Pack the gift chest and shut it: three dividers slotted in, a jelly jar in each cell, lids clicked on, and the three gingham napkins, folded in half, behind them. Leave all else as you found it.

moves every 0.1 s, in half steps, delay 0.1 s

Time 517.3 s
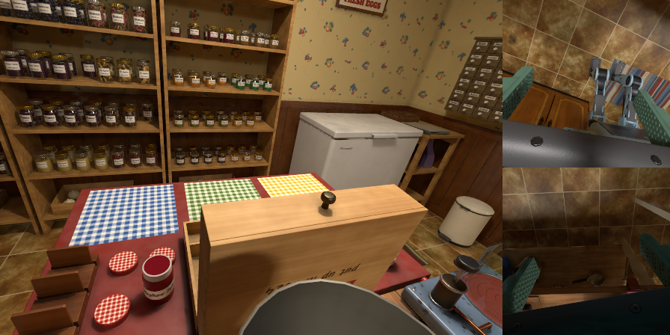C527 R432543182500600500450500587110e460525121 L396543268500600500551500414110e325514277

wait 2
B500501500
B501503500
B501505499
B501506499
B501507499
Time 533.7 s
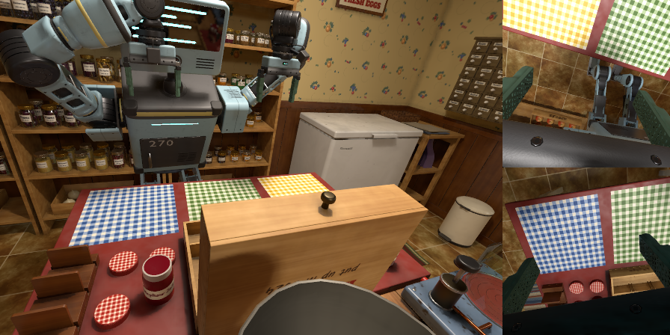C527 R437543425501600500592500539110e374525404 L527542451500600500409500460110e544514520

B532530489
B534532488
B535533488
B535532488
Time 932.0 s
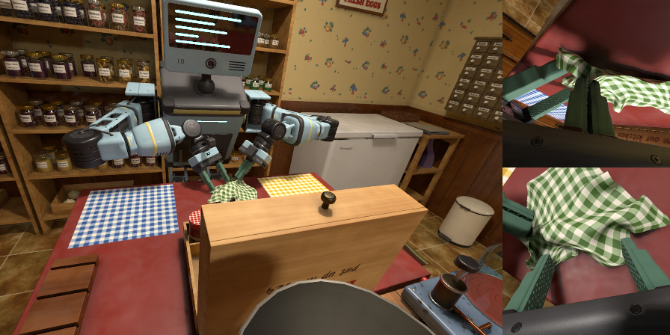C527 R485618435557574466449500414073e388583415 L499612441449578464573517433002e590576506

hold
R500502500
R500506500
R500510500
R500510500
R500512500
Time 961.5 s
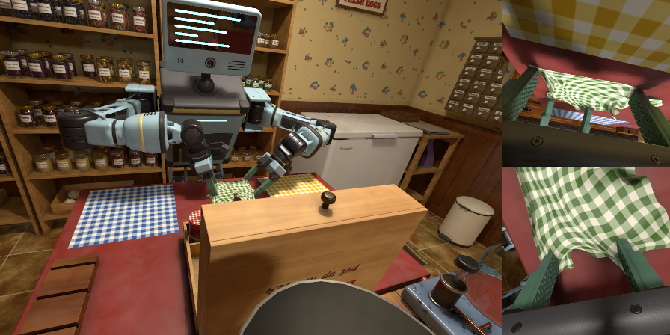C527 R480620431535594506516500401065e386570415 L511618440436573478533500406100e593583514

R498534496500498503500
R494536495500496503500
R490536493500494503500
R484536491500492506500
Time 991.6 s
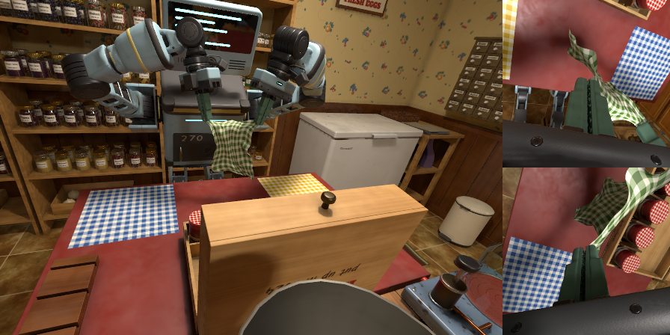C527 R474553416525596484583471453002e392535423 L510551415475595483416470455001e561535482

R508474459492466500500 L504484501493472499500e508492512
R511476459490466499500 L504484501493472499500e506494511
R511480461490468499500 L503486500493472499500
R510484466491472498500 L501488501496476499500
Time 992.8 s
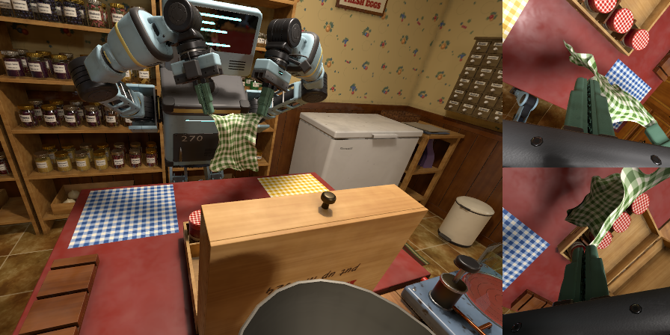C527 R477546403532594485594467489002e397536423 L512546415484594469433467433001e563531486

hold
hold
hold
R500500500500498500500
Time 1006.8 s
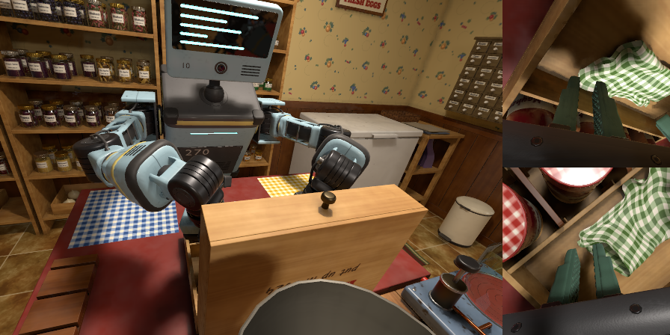C527 R495609350523595523597479488022e420571380 L533609364468595503431479431022e574566435

R510494493504524498500 L500494489503476503500
R511494491506530500500 L498494487504470504500
R510492490507532501500 L499492486506468505500
R511492491507534498500 L498492485506468505500
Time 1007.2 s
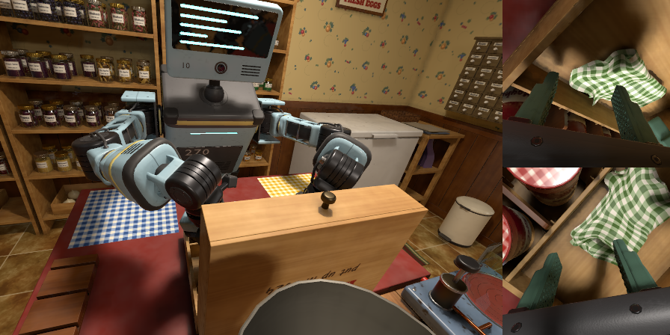C527 R497608348528594522593479470057e420570380 L533608361465594500445479419059e574565435

R511492491507534498500 L498494485506468505500
R510498493511532500500 L495498487507468507500
R514502497514530499500 L491502489510468510500
R514506499517528499500 L491506489512470511500
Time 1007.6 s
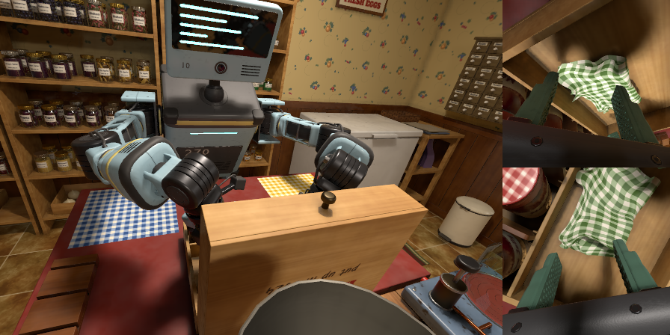C527 R499606346534592520582482446057e420569380 L532606358462592495468482407059e574565435

R514506499518530501500 L488508489513472512500
R513506498518530501500 L487508491516472512500
R514506499517528499500 L490508490515472511500
R513506498515526498500 L491506492512474511500
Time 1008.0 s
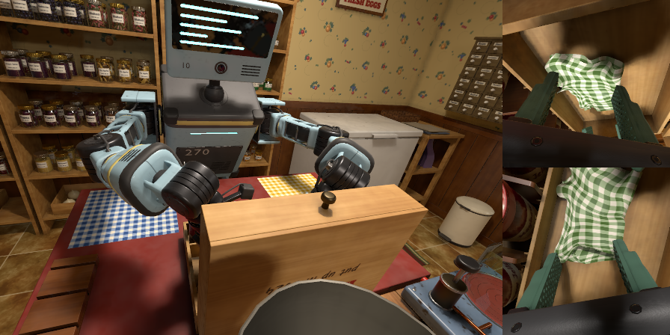C527 R502608346538589524568490427057e422571380 L530608356455589495491490401059e572567434

R511506500514522499500 L491506492510478510500
R508504500511518500500 L493504493509484508500
R506502500508512500500 L496504496506488505500
R501502499504506498500
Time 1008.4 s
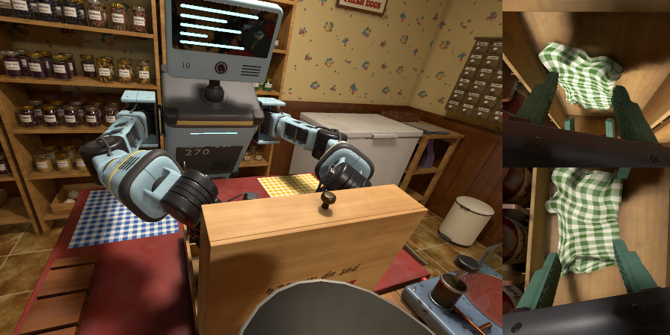C527 R505609346543586526554499416057e423573380 L528609354449586494509498400059e571569433

L500500500
R500500500
hold
hold
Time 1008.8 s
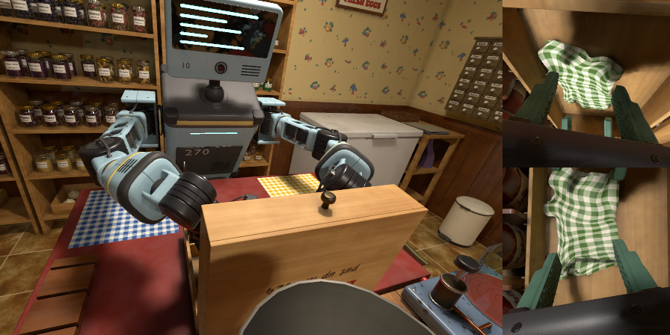C527 R505609346545585527552500414057e423573380 L527609354449586494511499401059e571569433

hold
hold
R500498500
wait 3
R500504500 L500504500
R500510500 L500508500
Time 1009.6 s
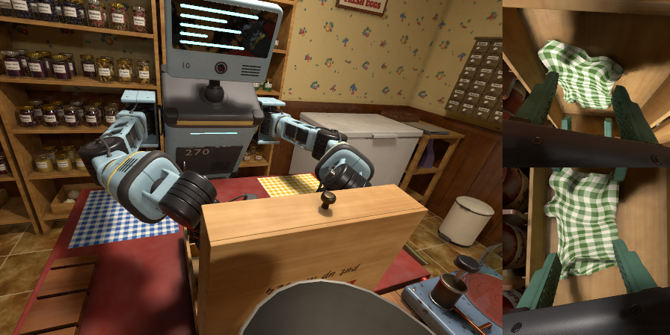C527 R505609346544586527552500414057e423573380 L527609354449586494511499401059e571569433

R500516500 L500512500
R500518500499498501500 L500516500
R500518500 L500518500
R500518500 L500518500503502500500
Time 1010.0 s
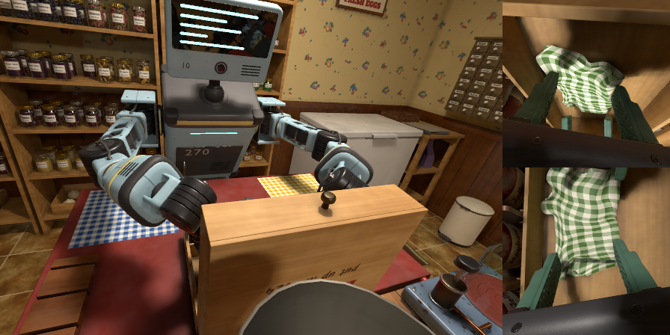C527 R505612346544586527552500415057e423575380 L527612354449586494511499401059e571570433

R500516500 L500514500
R499512499 L499510499
hold
hold
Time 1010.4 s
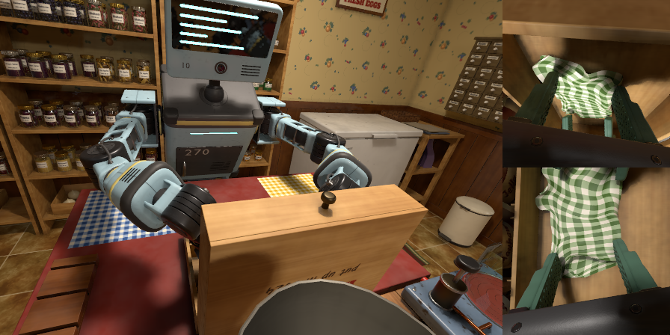C527 R505615346544586527553500415057e423576380 L527615354449586495510501401059e570572433

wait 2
R500502500 L500502500
R500506500 L500508500
R500510500 L500510500
R500508500 L500510500
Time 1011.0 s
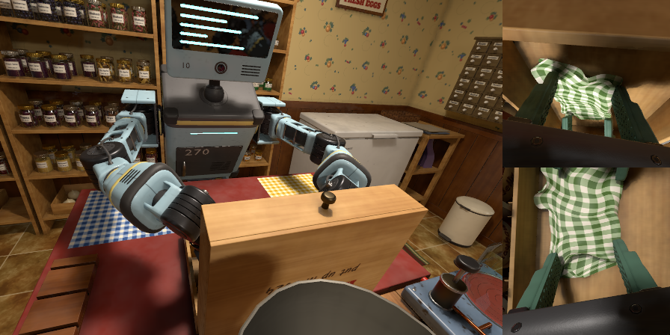C527 R505616346544586527553500415057e422577380 L527616354449586495510501401059e570572432

R500508500 L500512500
R500508500 L501514501
R500508500 L501516501
R501512499
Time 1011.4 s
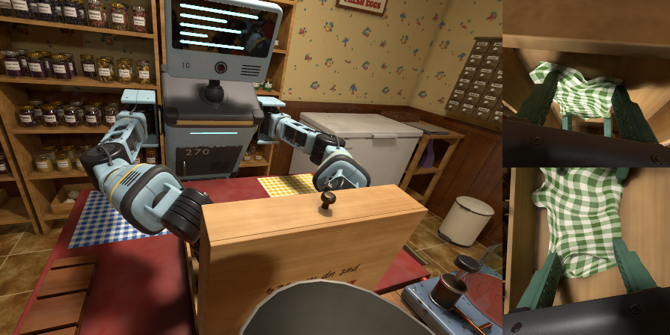C527 R505617346544586526553499415057e422577380 L527617354448586495510500401059e571573433

R501512499501500501500
L500516500
hold
hold
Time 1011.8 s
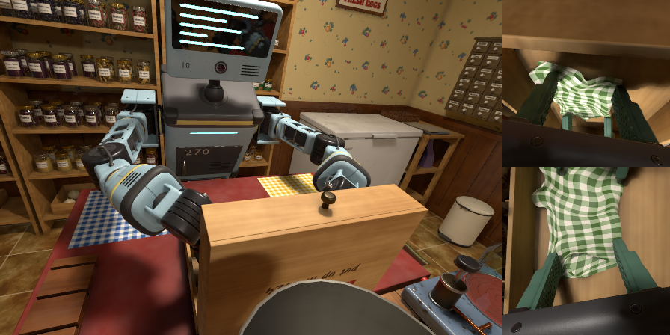C527 R505617346544586527552500415057e423577380 L527617354448585495510500401059e571573433

R500514500
R500516500
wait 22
R501516499
hold
hold
hold
hold
hold
hold
hold
hold
hold
hold
R501516499499500501508 L500518500501500499507
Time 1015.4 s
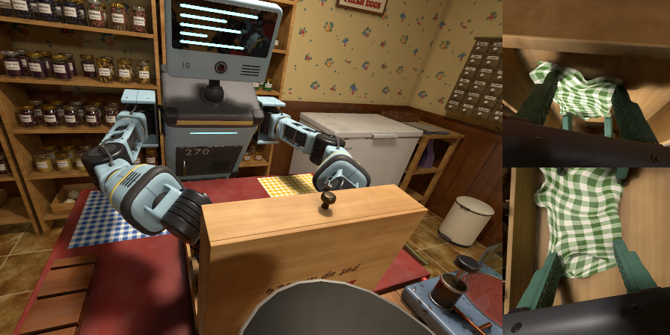C527 R505617346544586527552500415057e423578380 L527617354448585495510500401059e571573433

R500516497 L503518500
R496516496500502500500 L506518500501498499500
R494516495500504500500 L508518500501496499500
R491516492499504501500 L511518500501494499500
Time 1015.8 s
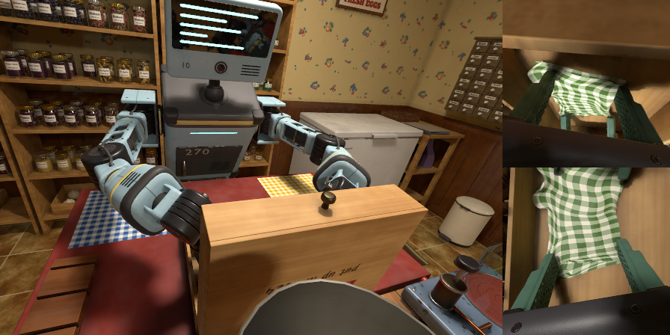C527 R505617346544585527552500414064e423578380 L527617354448585494511500401066e571573433

R488518489499506501500 L514518499501492499500
R488520489499508501500 L517520499500492497500
R488520489499506504500 L515522498501494496500
R488522486499504504500 L515522498503494497500
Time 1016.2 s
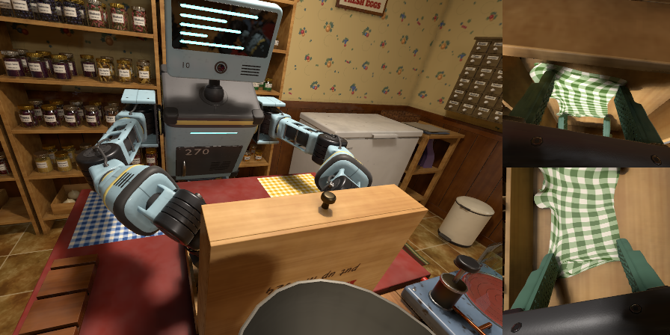C527 R503617345546585525548500412065e420578380 L529617354448585491516500401066e573573434

R490522488497504503500 L513522498
L513522498
L510522498501498496500
R495522493
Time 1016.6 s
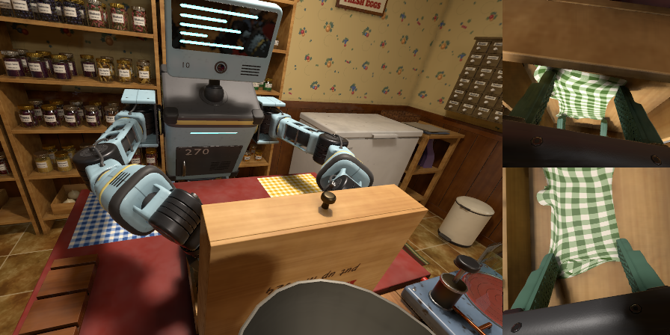C527 R502617344547585524545500411065e419578380 L530617354448585490519500402066e574573435

hold
hold
hold
L507524498
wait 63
R495522493499500504509 L507524498503500497508
R494522492499502504500 L510524498
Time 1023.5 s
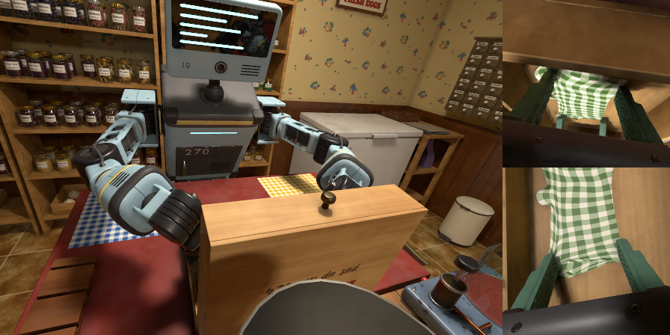C527 R502617344547585524545500411065e418578380 L530617354448585490519500402066e574573435

R493522490 L513524498501498496500
R490522490500504503500 L513524498501496496500
R487524488500506503500 L517524499503494497500
R485524486499506504500 L518524498503494497500
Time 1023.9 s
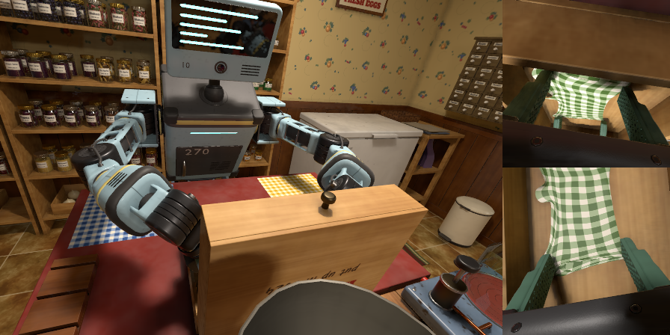C527 R501617343548585523543501410073e418578380 L531617354448585489521500402073e575573435

R485524486500504506500 L518524498503494497500
R487524485500504506500 L518524498503494497500
R488524486500506506500 L517524499504494496500
R488524489 L515524498
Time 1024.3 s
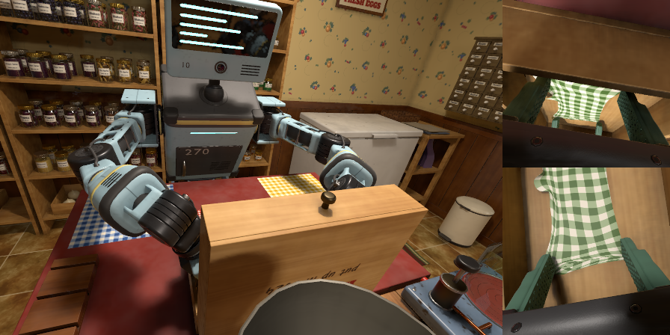C527 R499617341548585522540500409073e416579379 L533617354448585487525500403073e576574437

L513524498
R491524492502502504500 L511524500503498497500
hold
hold
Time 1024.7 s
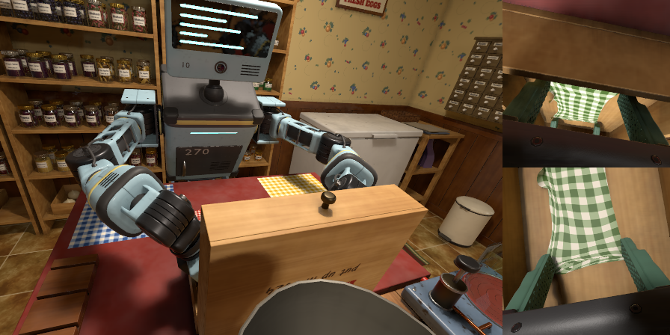C527 R498617341549585521539500408073e415579379 L534617354449585486527500404073e577574437

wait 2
R494524495500502506509 L508526500504500496509
R493524493 L510526498504498496500
R493524490500502506500 L513526498
R491524489500504506500 L514526499504496496500
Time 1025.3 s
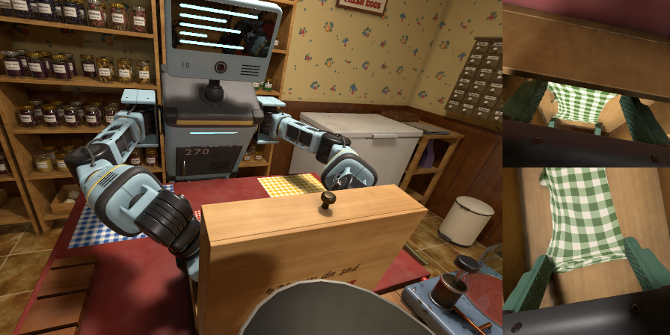C527 R498617341549585521538500408080e414579379 L535617354449585486527500404081e577574437

R487524488 L517526499
R484524485500506506500 L520526499504496496500
R484526485500506506500 L523526499503494497500
R485526486502506504500 L520526499503494497500
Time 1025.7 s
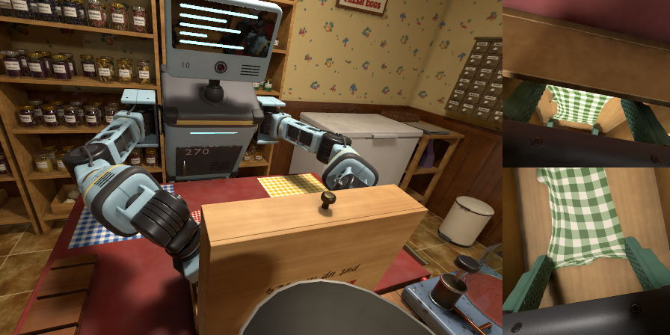C527 R496617340549585519536500407081e413579379 L536617354449585485529500404081e578573438

R485524486 L517526499504494496500
R487526488500504506500 L515526498
hold
L511526500
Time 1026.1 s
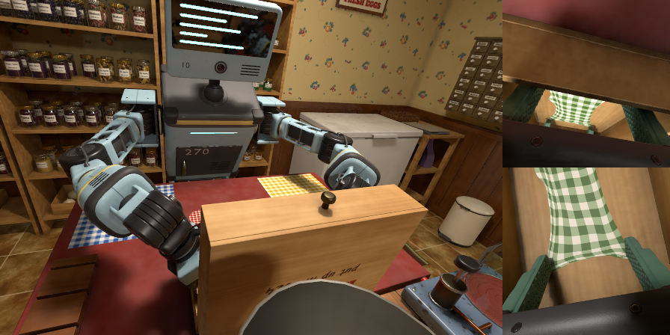C527 R495617338550585518534500406081e411579379 L538617354450585483533500405081e579573439

hold
hold
R495524493502502507500 L507524498
R495520493 L507522498
R497514494 L506516497
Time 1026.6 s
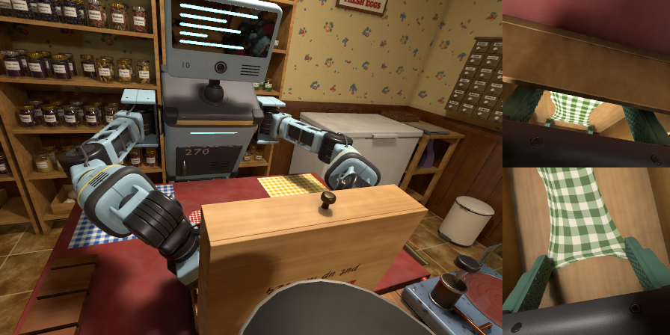C527 R495617338549585518533500406081e411579379 L538617354450585483533500405081e579573439

R497508494 L506508497
R498500496 L504502498
R500494497 L503496500
R500490500501502501500 L500492500
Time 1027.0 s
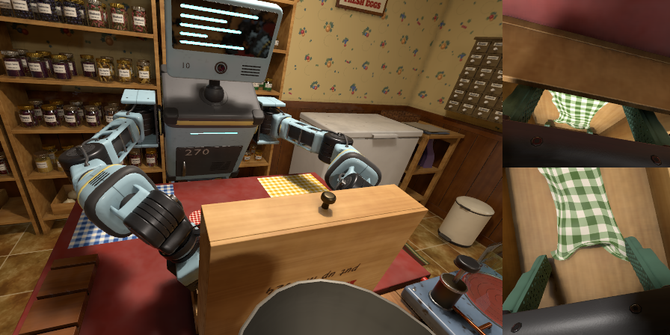C527 R494617337548586518533501406082e412578379 L539616353451586484533501406082e579573439

R499490501 L500490500
R500496500
hold
hold
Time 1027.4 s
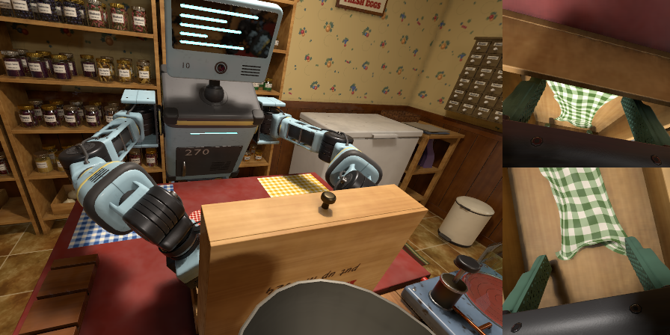C527 R494615337548586518532501405082e412577379 L539615353451586484533501406082e579572439

hold
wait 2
R507498504500500500476 L493498499500498500482
R514494508 L483496498
R525490512499500499500 L473492494499500501500
